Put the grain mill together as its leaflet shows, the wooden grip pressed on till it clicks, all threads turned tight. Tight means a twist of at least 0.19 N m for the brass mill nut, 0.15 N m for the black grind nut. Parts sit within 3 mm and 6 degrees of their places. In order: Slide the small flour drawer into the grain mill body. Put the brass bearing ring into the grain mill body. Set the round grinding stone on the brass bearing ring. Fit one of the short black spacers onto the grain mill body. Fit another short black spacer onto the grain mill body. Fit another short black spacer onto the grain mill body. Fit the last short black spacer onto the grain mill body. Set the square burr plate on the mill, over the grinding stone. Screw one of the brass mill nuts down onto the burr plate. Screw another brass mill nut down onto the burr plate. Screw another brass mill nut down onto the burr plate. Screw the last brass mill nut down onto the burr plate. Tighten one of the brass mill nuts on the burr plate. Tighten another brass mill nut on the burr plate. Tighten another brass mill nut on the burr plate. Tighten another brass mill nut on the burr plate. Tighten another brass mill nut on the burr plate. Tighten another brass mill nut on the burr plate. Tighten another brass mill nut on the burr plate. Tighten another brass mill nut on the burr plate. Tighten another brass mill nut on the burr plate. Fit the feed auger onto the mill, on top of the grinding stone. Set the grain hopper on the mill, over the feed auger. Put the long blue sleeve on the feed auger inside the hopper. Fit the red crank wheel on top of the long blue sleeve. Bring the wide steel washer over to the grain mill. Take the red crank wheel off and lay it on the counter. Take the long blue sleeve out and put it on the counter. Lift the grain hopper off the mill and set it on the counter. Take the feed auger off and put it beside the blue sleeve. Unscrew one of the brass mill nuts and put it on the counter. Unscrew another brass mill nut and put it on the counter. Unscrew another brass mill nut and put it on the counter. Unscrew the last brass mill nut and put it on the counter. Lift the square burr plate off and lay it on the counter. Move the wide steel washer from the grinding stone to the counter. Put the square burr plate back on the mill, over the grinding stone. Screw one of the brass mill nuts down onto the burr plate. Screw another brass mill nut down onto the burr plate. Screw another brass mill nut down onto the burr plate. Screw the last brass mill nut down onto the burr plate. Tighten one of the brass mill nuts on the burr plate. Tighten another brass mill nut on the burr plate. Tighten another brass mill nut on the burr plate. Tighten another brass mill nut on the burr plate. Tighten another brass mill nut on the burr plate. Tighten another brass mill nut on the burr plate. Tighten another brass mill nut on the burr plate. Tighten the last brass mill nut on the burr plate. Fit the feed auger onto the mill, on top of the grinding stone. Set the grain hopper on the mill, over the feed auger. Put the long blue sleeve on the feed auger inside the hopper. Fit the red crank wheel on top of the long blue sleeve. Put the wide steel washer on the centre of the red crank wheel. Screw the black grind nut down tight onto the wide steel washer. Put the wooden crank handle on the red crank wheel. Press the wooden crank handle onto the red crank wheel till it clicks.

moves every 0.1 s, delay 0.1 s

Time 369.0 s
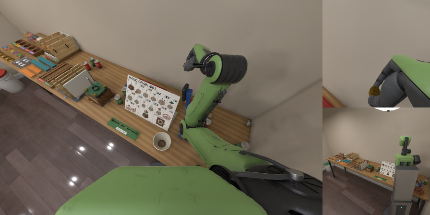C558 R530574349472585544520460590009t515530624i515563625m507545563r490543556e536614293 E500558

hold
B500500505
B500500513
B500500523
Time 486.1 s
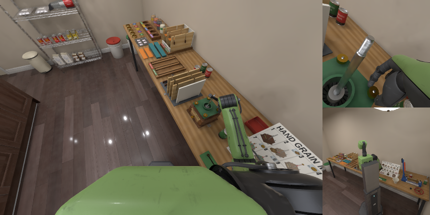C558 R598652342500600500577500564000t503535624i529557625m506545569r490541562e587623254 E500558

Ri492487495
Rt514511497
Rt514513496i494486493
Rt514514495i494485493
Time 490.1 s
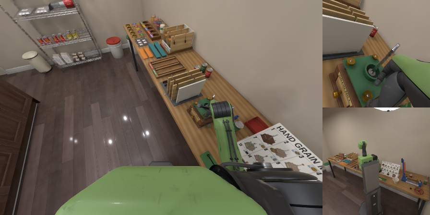C558 R574645331500600500552500585019t515523624i515571625m507543574r490540566e577629245 E500558

R500515500500497500500
R500519500500497500500
R500516500500497500500
R500510500
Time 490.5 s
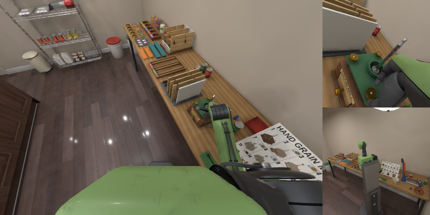C558 R574650331500600500550500587019t515523624i515571625m507543574r490540566e577630243 E500558

hold
hold
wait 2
Rt500505500i500496500
hold
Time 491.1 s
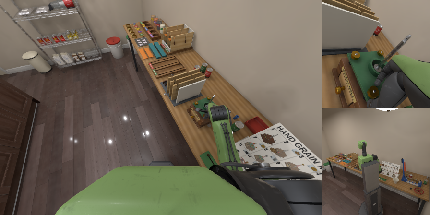C558 R574652331500600500549500587019t515523624i515571625m507543574r490540566e577630241 E500558

Rt500505500i500496500
Rt500504500i500496500
Rt500504500i500496500
Rt500499500i500496500
Rt500502499i500498499
Rt501508498i501493498m500500499r500500499
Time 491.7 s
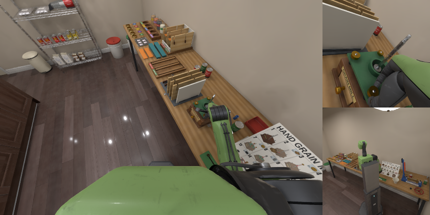C558 R574652331500600500549500587011t515528624i515564625m507543574r490540566e577630241 E500558

Rt501514496i502488496m500500497r500500497
R499500500t501516496i502486496
Rt501516496i502486496m500500497r500500497
Rm500500497r500500497
Rt503516495i503485495m500500497
Rm500500497r500500497
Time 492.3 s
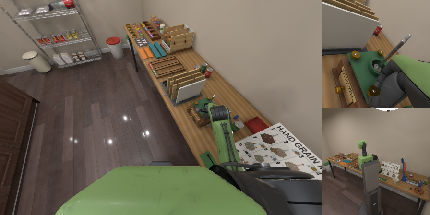C558 R574652331500600500549500587008t514530624i515564625m507544570r490540562e576630241 E500558

Rm500500497
Rm500500497r500501497
hold
Rm500500497r500501498
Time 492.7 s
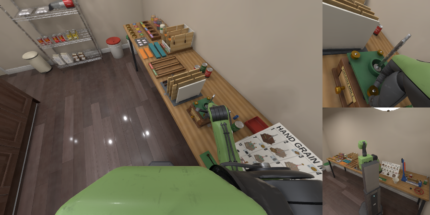C558 R574652331500600500549500587008t514530624i516564625m507544565r490541558e576630241 E500558

hold
hold
Rt502514496i502487496m500500501r500500501
Rt500499500i500501500m500500503r500499502
Rt499495500i501505500m500500504r500499503
